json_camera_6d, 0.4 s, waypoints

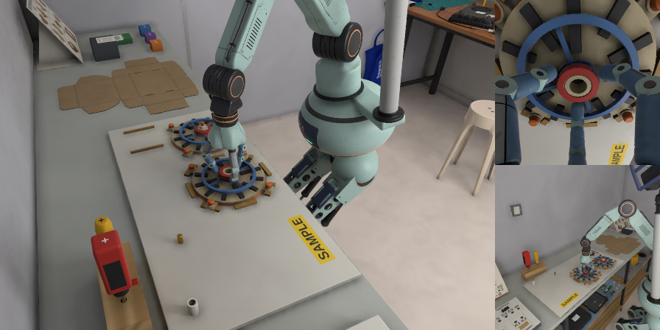R -51 13 1030, 1 80 60, 99 9 -13, 55, tips 0 -35 147, 31 18 147, -30 17 146. Base. Camera 678, 0 -80 -60
{"arm": {"position": [-0.051, 0.013, 1.030], "rotation": [0.159, -0.597, 0.786, 0.987, 0.090, -0.132], "gripper": 0.055, "thumb": [0.000, -0.035, 0.147], "index": [0.031, 0.018, 0.147], "middle": [-0.030, 0.017, 0.146]}, "base": [0.000, 0.000, 0.000]}

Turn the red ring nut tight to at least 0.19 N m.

{"arm": {"position": [-0.052, 0.013, 1.030], "rotation": [-0.623, -0.472, 0.624, 0.782, -0.380, 0.493], "gripper": 0.045, "thumb": [0.000, -0.029, 0.147], "index": [0.026, 0.015, 0.147], "middle": [-0.026, 0.015, 0.147]}, "base": [0.000, 0.000, 0.000]}
